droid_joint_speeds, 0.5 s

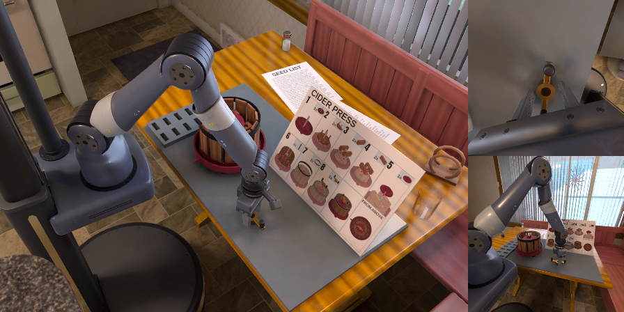R joints 40 53 94 0 33 19, 388 -273 786, -1 1 -100, -86 -51 0, 50. Torso joints 513. Base. Camera -15 -916 1862, 32 60 -73, 88 -48 0

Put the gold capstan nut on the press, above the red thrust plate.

[0.00, 0.05, -0.01, 0.00, -0.04, 0.00, 0.55, 0.000, 0.000, 0.000, 0.000]
